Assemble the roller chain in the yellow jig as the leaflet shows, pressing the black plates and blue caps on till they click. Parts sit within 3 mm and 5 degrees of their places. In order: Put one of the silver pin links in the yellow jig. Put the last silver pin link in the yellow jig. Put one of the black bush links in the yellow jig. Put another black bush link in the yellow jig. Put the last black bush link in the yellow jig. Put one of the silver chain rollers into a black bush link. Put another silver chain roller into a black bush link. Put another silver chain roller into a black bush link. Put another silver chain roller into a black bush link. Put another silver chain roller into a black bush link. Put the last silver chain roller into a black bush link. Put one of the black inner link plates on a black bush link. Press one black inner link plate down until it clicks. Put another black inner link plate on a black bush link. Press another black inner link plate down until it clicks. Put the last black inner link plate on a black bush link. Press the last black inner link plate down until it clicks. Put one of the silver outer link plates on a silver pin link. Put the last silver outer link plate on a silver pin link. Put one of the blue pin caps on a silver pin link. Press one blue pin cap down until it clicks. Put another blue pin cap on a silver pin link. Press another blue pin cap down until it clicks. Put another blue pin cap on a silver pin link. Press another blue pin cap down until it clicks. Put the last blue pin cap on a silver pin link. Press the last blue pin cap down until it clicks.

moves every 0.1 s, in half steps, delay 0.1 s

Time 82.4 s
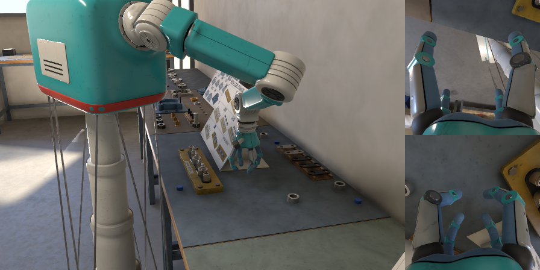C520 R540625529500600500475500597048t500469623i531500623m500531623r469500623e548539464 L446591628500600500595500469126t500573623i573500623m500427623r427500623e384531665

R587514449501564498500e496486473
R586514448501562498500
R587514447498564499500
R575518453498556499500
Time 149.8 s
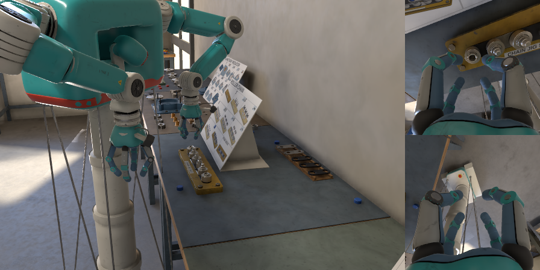C520 R459596461500600500400500505045t500471623i529500623m500529623r471500623e422512407 L493622597500600500561500421045t500529624i529500623m500471623r471500623e530526642

hold
B500500499
B503500489
B508500472
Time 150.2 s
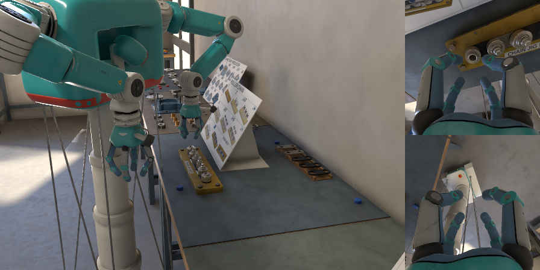C520 R459596461500600500400500506045t500471623i529500623m500529623r471500623e422512407 L493622598500600500561500421045t500529624i529500623m500471623r471500623e530526642

L502500496 B512499456
R500500496 B514499449
B512498456
B508497473
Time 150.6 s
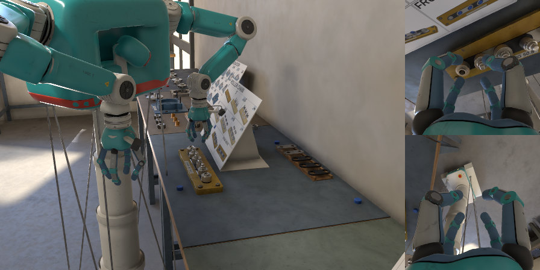C520 R454596455500600500401500516045t500471623i529500623m500529623r471500623e410512406 L502622587500600500552500415045t500529624i529500623m500471623r471500623e545526627

hold
R498496506 L496496505
hold
hold
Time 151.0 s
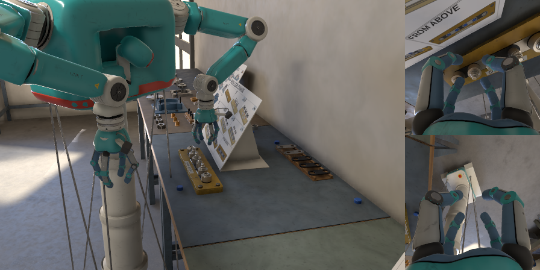C520 R451596453500600500402500521045t500471623i529500623m500529623r471500623e405512406 L506622583500600500548500412045t500529624i529500623m500471623r471500623e551526621

R503498499
hold
L497498501
hold
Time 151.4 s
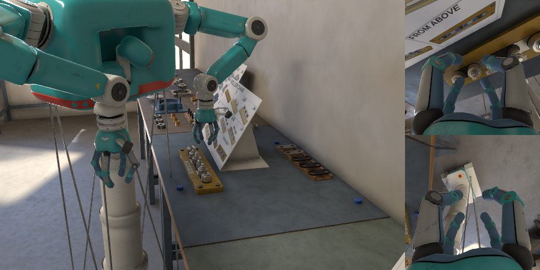C520 R452596453500600500402500521045t500471623i529500623m500529623r471500623e406512406 L507622583500600500548500412045t500529624i529500623m500471623r471500623e551526621

hold
hold
Le494506511 B500500500
Le485516531
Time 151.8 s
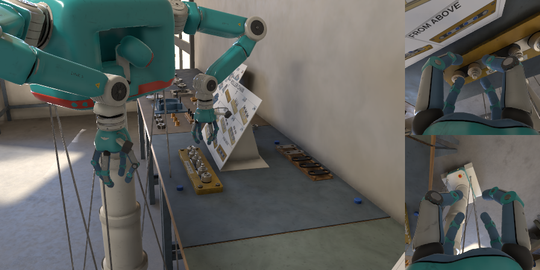C520 R452596453500600500402500521045t500471623i529500623m500529623r471500623e406512406 L506622583500600500548500412045t500529624i529500623m500471623r471500623e550526621

Le477522547
L497498501e473526548
Le471526547
Le470526543
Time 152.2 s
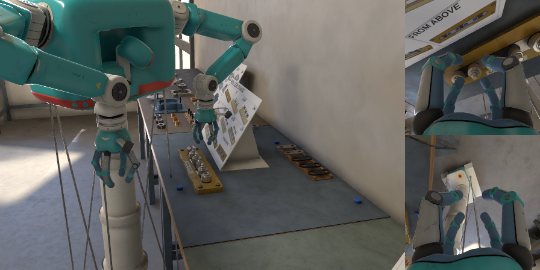C520 R452596453500600500402500521045t500471623i529500623m500529623r471500623e406512406 L506622583500600501548500412045t500529624i529500623m500471623r471500623e546530629

Le468526542
Le468526537
Le467526535
L498498499e467526535
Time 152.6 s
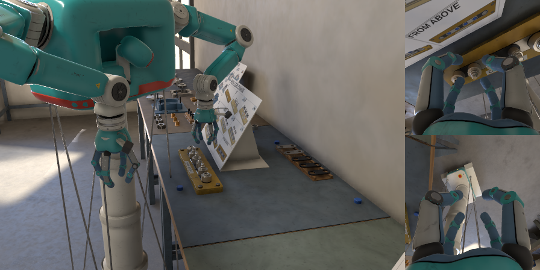C520 R452596453500600500402500521045t500471623i529500623m500529623r471500623e406512406 L506622583500600501548501412045t500529624i529500623m500471623r471500623e539536638

Le465528534
Le461530533
Le457530532
Le453532530
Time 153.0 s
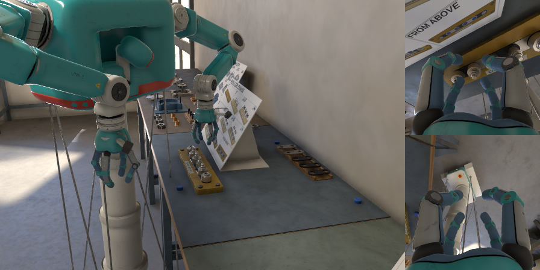C520 R452596453500600500402500521045t500471623i529500623m500529623r471500623e406512406 L506622583500600501548501412045t500529624i529500623m500471623r471500623e531542645

L498498499e450536527
Le448536526
Le447536524
Le461526516
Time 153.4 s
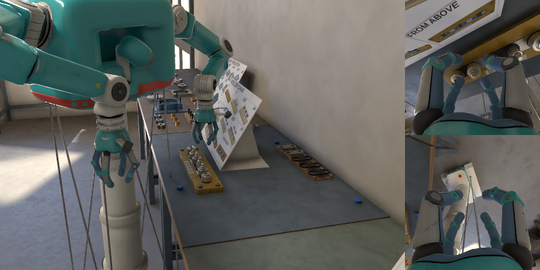C520 R452596453500600500402500521045t500471623i529500623m500529623r471500623e406512406 L506622583500600501548501412045t500529624i529500623m500471623r471500623e520549651

hold
L500498500
hold
hold
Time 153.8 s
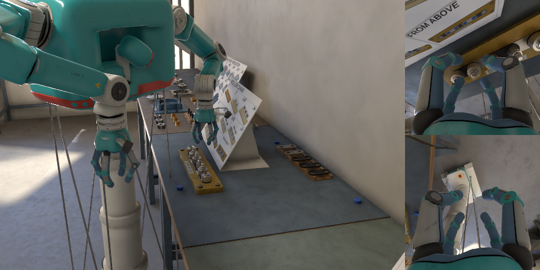C520 R452596453500600500402500521045t500471623i529500623m500529623r471500623e406512406 L506622583500600501548501412045t500529624i529500623m500471623r471500623e515552653

L510478482t500502500i502500500m500498500r498500500
L523458464498502499500
L534442444
L542432434500504500500
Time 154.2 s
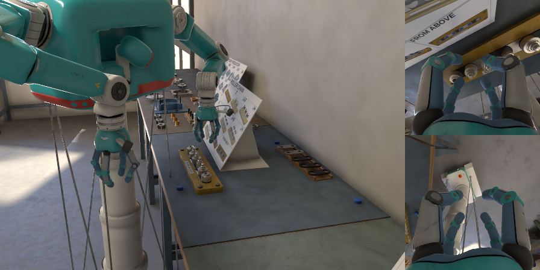C520 R452596453500600500402500521045t500471623i529500623m500529623r471500623e406512406 L509618579501600500547500412047t500530624i530500623m500470623r470500624e518553650

L544426429
L544426431500504500500
L544426431
L544426431500504500500e570466423
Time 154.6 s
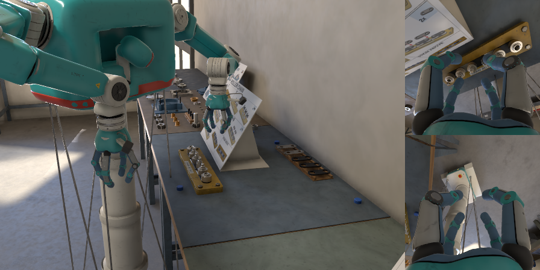C520 R452596453500600500402500521045t500471623i529500623m500529623r471500623e406512406 L519603565501600500545500411048t500531624i531500623m500469623r469500624e530555636

L545424433e571446423
L548422443500502500500
L551420469499504502500
L552424508500506500500
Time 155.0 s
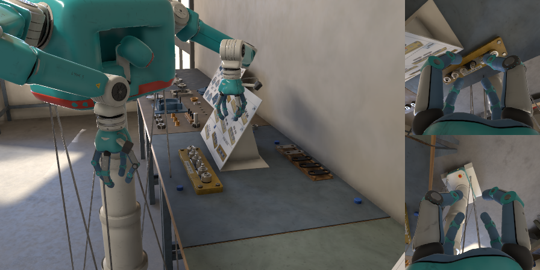C520 R452596453500600500402500521045t500471623i529500623m500529623r471500623e406512406 L529586550500600500543500410048t500531624i531500623m500469623r469500624e544547620

L547440555500506500500
L535462588
L522478605498504499500
L517486608
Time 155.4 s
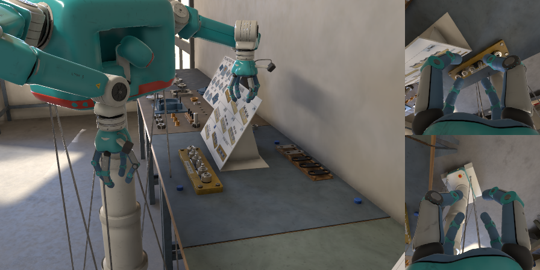C520 R452596453500600500402500521045t500471623i529500623m500529623r471500623e406512406 L539574560500600500540500408048t500531624i531500623m500469623r469500624e544534631

L514490592500502500500
L513490577
L511490570500502500500e446410557
L510492561e451430542
